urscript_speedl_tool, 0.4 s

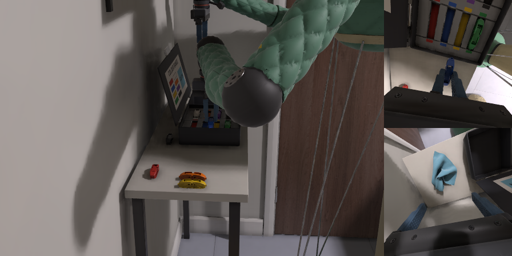R 37 338 1955, 0 100 0, -21 0 -98, 110. L 51 485 1370, 0 100 0, 100 0 -8, 17. Base. Camera 593, -1 35 94, 100 2 0

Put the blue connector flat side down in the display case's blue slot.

speedl(in_tool([0.000, -0.002, 0.001, 0.00, 0.00, 0.00]), a=5) # right
rq_move(0) # right
speedl(in_tool([0.174, -0.042, 0.005, 0.01, 0.00, 0.03]), a=5) # left
rq_move(255) # left
set_base([0.000, 0.000, 0.000])
